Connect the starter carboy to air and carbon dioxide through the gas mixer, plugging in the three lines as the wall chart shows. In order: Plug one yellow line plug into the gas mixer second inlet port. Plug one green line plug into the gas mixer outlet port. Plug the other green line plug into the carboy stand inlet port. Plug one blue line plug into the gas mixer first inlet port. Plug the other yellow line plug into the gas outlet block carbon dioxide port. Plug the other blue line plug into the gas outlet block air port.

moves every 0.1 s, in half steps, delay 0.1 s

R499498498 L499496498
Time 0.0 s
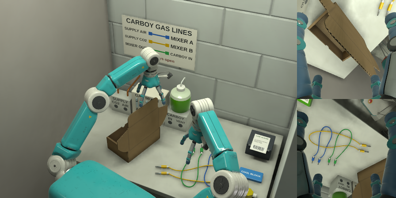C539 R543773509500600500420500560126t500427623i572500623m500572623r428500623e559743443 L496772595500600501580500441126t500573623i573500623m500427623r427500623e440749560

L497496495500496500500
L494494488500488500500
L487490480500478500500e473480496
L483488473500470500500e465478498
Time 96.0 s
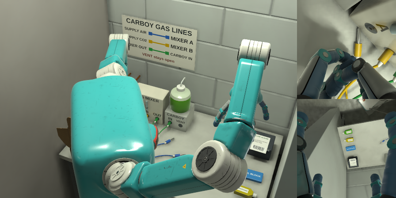C539 R561678448500600500484500599126t500427623i572500623m500572623r428500623e535659391 L470842637520588543536453580000t500477579i501500617m500506596r491500620e460726634

Li512500504
Li508500502
hold
hold
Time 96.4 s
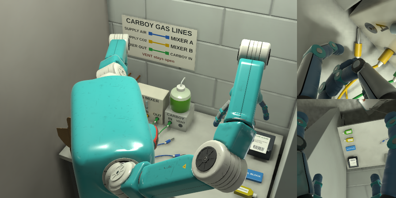C539 R561678448500600500484500599126t500427623i572500623m500572623r428500623e535659391 L470842637520588543536453580000t500477579i516500623m500506596r482500623e460726634

hold
hold
L497488490
L496476479500502500500
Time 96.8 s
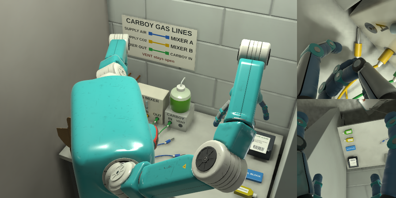C539 R561678448500600500484500599126t500427623i572500623m500572623r428500623e535659391 L470842636520588543536453580000t500477579i518500623m500507596r482500623e460726634

L501468468500508500500
L512466458500512500500
L529466447500516500500
L545472438500520500500
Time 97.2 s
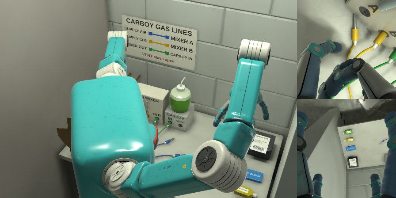C539 R561678448500600500484500599126t500427623i572500623m500572623r428500623e535659391 L472836629522588542542453578000t500477579i518500623m500506596r482500623e459722634

L561480435500522500500
L572490435500522500500
L579500439500520500500
L581506442500520500500e563534487
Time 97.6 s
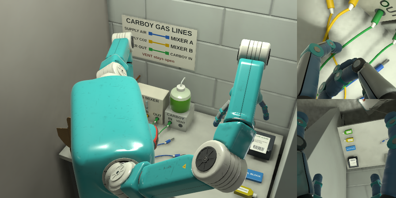C539 R561678448500600500484500599126t500427623i572500623m500572623r428500623e535659391 L486833614528588537554453570000t500477579i518500623m500506596r482500623e465724634

L579512448500520500500
L574518452500518500500
L566522459499518498500
L555524467500518500500
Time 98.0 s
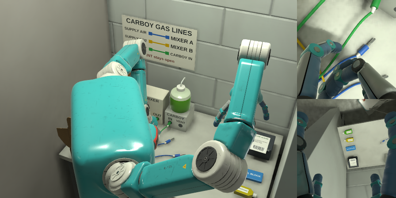C539 R561678448500600500484500599126t500427623i572500623m500572623r428500623e535659391 L505837602534588532564453561000t500477579i518500623m500506596r482500623e481734629

L543526475500516500500
L531526482500512500500
L519524488500508500500
L508518494
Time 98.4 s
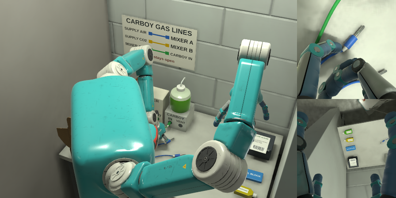C539 R561678448500600500484500599126t500427623i572500623m500572623r428500623e535659391 L513843598537588529570453554000t500477579i518500623m500506596r482500623e486738626

L501510497
hold
hold
hold
L506506508499502498500
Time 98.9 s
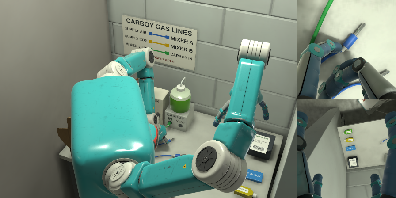C539 R561678448500600500484500599126t500427623i572500623m500572623r428500623e535659391 L513845597537588529570453554000t500477579i518500623m500507596r482500623e487740625

L514514513
L513516511
L512514510
L511514508
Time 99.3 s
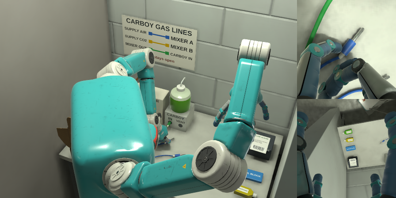C539 R561678448500600500484500599126t500427623i572500623m500572623r428500623e535659391 L516848599538588528570453553000t500477579i518500623m500506596r482500623e487741625

L507512505
L504508503
L501504502
L500502500
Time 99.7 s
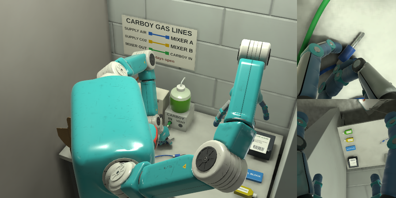C539 R561678448500600500484500599126t500427623i572500623m500572623r428500623e535659391 L517851601538588528570453553000t500477579i518500623m500506596r482500623e488743624

hold
hold
hold
Li488500497r512500497
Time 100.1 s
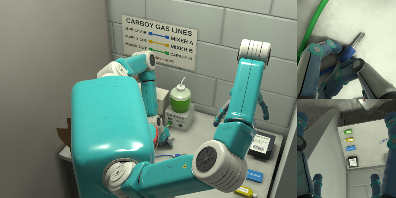C539 R561678448500600500484500599126t500427623i572500623m500572623r428500623e535659391 L518851601538588528570453553000t500477579i518500623m500506596r482500623e488743624

Li485500494r514500494
Li485500494r514500494
Li485500491r515500491
Li484500490r516500490
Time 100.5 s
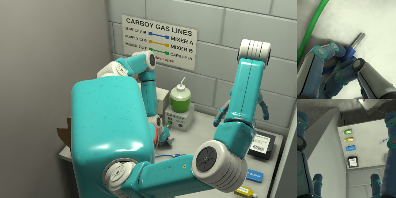C539 R561678448500600500484500599126t500427623i572500623m500572623r428500623e535659391 L518851601538588528570453553000t500477579i511500622m500506596r488500622e488743624

hold
hold
Lr515500491
hold
hold
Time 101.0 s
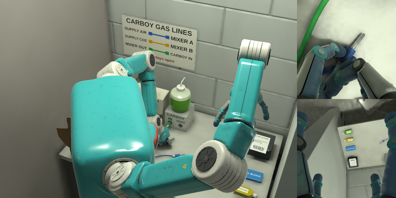C539 R561678448500600500484500599126t500427623i572500623m500572623r428500623e535659391 L518851601538588528570453553000t500477579i511500621m500506596r489500621e488743624

L496482500
L492468502500498500500e498474510
L483456507500492500500e492466515
L469450514500486500500e479464520
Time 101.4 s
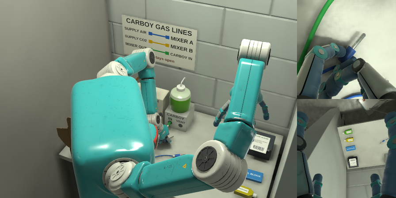C539 R561678448500600500484500599126t500427623i572500623m500572623r428500623e535659391 L517847601537588529569453554000t500477579i511500621m500506596r489500621e488741625

L448452520500482500500
L430456530500480500500
L417466536500478500500
L409478543500478500500
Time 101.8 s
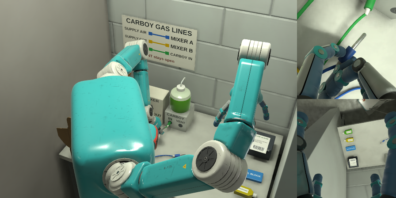C539 R561678448499600500484500599126t500427623i572500623m500572623r428500623e535660391 L504837607533588533561453564000t500477579i511500621m500507596r489500621e480733630

L408488548500480500500
L410496551500480500500
L415504553500480500500
L423510556500480500500
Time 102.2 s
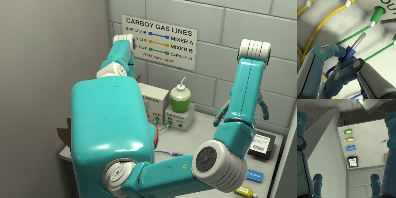C539 R561678448499600500484500599126t500427623i572500623m500572623r428500623e535660391 L482836619527588539549453573000t500477579i511500621m500506596r489500621e464726634

L437514557500480500500e476494501
L453516556501482502500e491496500
L472516551501486502500
L486516543500490500500
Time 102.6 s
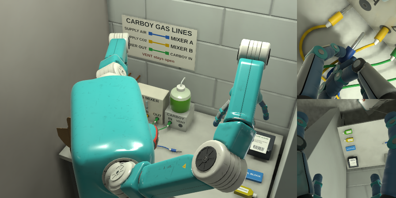C539 R561678448500600500484500599126t500427623i572500623m500572623r428500623e535659391 L472839630521588542540453579000t500477579i511500621m500506596r489500621e461725634

L496512531500494500500
L502508521
L506504511
hold
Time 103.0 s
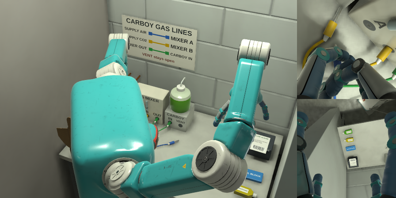C539 R561678448500600500484500599126t500427623i572500623m500572623r428500623e535659391 L471842636520588543537453580000t500477579i504500617m500506596r495500618e460725634

hold
hold
Li507500505r494500505
Li514500506r487500506
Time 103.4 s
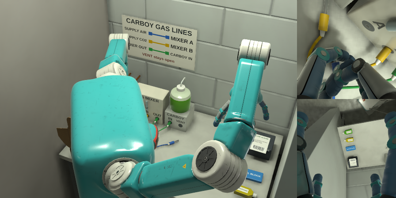C539 R561678448500600500484500599126t500427623i572500623m500572623r428500623e535659391 L472842636520588543537453580000t500477579i505500618m500506596r494500619e460726634

Lr488500504
hold
hold
Li502500500
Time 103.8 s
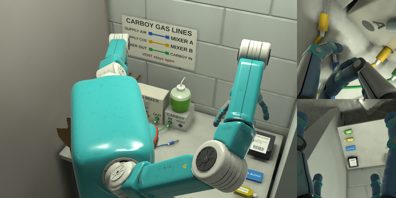C539 R561678448500600500484500599126t500427623i572500623m500572623r428500623e535659391 L472842636520588543537453580000t500477579i517500623m500507596r483500623e460726634

hold
hold
hold
L499494494500486500500
L502490487500470500500
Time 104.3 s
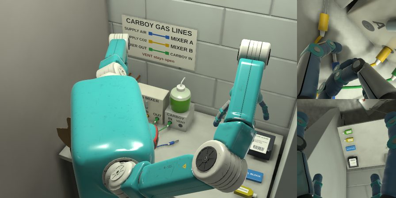C539 R561678448500600500484500599126t500427623i572500623m500572623r428500623e535659391 L471842636518588543534453582000t500477579i518500623m500506596r482500623e461725634

L505492479500464500500
L505494475500464500500
L508494471500464500500
L508494467500464500500
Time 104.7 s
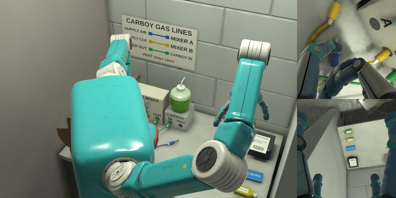C539 R561678448500600500484500599126t500427623i572500623m500572623r428500623e535659391 L472841632508588546513453587000t500477579i518500623m500507596r482500623e463726634

L508496467501466502500
L506498468501464502500
L507500469500464500500
L507500474500464500500
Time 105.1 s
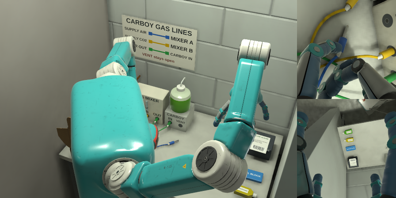C539 R561678448500600500484500599126t500427623i572500623m500572623r428500623e535659391 L474840625494588547489453588000t500477579i518500623m500506596r482500623e466729633

L506502481500468500500
L502506487500476500500
L501504493500486500500
hold
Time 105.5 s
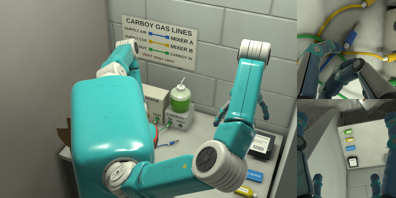C539 R561678448500600500484500599126t500427623i572500623m500572623r428500623e535659391 L475842621485588544471453583000t500477579i518500623m500506596r482500623e469732632

hold
L495498512491500496500
L491500522480498492500
L487506527473498491500
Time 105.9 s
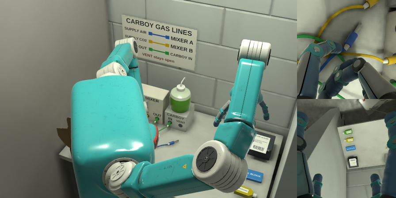C539 R561678448499600500484500599126t500427623i572500623m500572623r428500623e535659391 L474842622486591540469458585000t500477579i518500623m500506596r482500623e468731632

L487514527469498489500
L491520522469498489500
L497526515474498489500
L500522509485498492500
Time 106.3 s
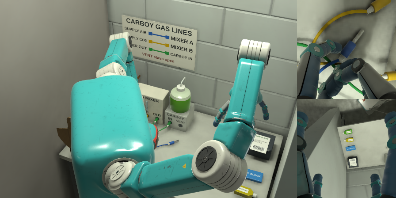C539 R561678448500600500484500599126t500427623i572500623m500572623r428500623e535659391 L472846627493598519465479591000t500477579i518500623m500506596r482500623e462725634

L499516503
L500508500497500499500
hold
hold
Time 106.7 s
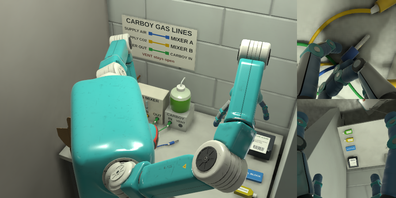C539 R561678448500600500484500599126t500427623i572500623m500572623r428500623e535659391 L473849628495599514464485592000t500477579i518500623m500507596r482500623e462727634

hold
L500504500513506507500e519514497
L502508499522510511500
L504504498515508508500
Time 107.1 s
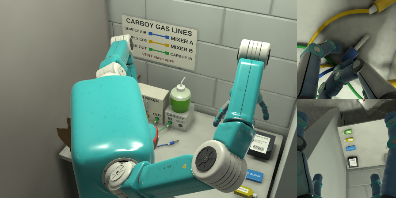C539 R561678448500600500484500599126t500427623i572500623m500572623r428500623e535659391 L473850628493598520468479592000t500477579i518500623m500506596r482500623e464728633

L500500500505502502500
hold
hold
hold
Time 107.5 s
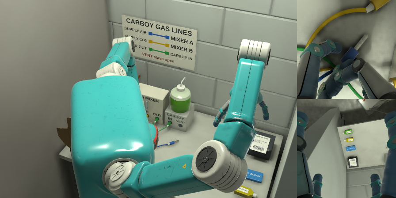C539 R561678448500600500484500599126t500427623i572500623m500572623r428500623e535659391 L473850628491597525470474592000t500477579i518500623m500506596r482500623e465730633

Li494500500r507500500
Li486500495r514500495
Li485500494r514500494
Li485500492r515500492
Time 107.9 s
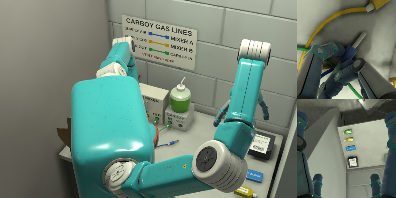C539 R561678448500600500484500599126t500427623i572500623m500572623r428500623e535659391 L473850628491597525470474592000t500477579i512500622m500506596r488500622e465730633

Li484500490r516500490
hold
hold
hold
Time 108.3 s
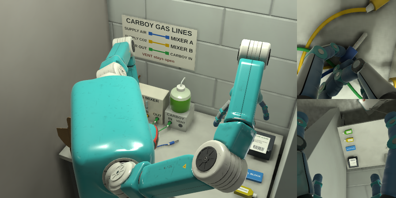C539 R561678448500600500484500599126t500427623i572500623m500572623r428500623e535659391 L473850628491597525470474592000t500477579i511500621m500506596r489500621e465730633

hold
L498492501503510501500
L496484502505518502500
L496480505507524501500
